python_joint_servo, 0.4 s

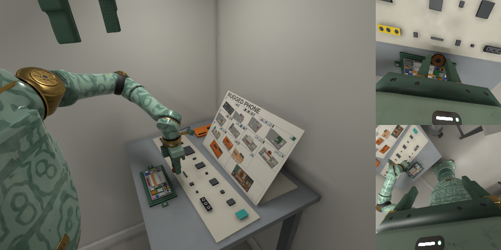R joints 148 -3 -95 63 -89 136 -159, 344 54 598, 0 0 -100, 0 -100 0, 110. L joints 51 73 -73 115 -138 86 45, 357 364 73, 0 0 -100, 44 -90 0, 34. Torso joints 377. Base. Camera 479 -217 603, -9 86 -50, 100 5 -8
right.servo_j([2.585, -0.054, -1.651, 1.095, -1.557, 2.367, -2.780])
right.gripper.move(0.110)
left.servo_j([0.882, 1.273, -1.269, 2.008, -2.405, 1.503, 0.784])
left.gripper.move(0.034)
torso.move(0.377)
base.move(0.000, 0.000, 0.000)

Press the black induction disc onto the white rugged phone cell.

right.servo_j([2.585, -0.054, -1.651, 1.094, -1.558, 2.367, -2.781])
left.servo_j([0.729, 1.407, -1.302, 2.170, -2.456, 1.328, 0.935])
left.gripper.move(0.028)
